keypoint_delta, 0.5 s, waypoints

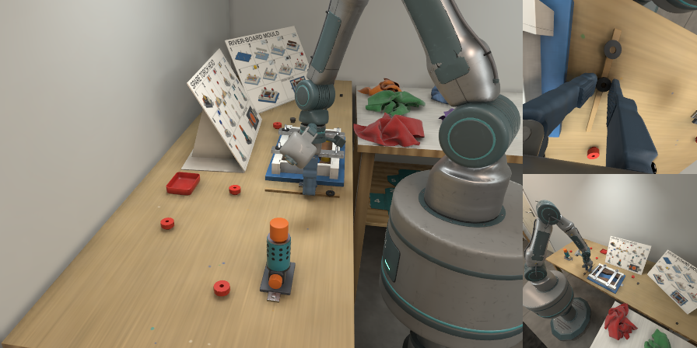R 123 577 974, -2 99 -17, -17 -17 -97, 22. Base. Camera 598, 0 48 88, 100 0 0

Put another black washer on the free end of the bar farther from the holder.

R525430562496497479504504522 B500500500
